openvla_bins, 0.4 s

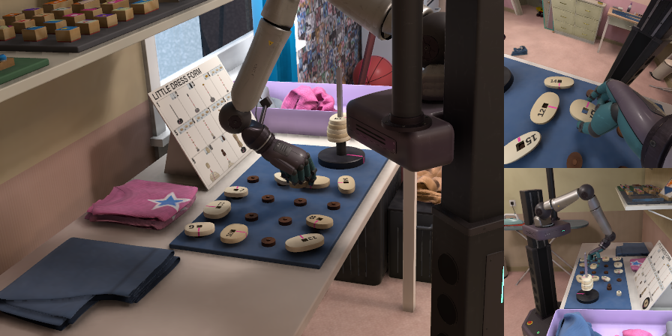R 119 29 1803, 25 70 67, 89 11 -45, 27, tips 15 16 125, 15 73 126, 7 44 69, -10 40 61, -21 40 55. Base. Camera 783, -7 -93 -37

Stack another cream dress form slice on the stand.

150 62 144 128 126 128 33 127 128 127 128 128 128 128 128 126 128 129 126 128 128 127 128 128 128
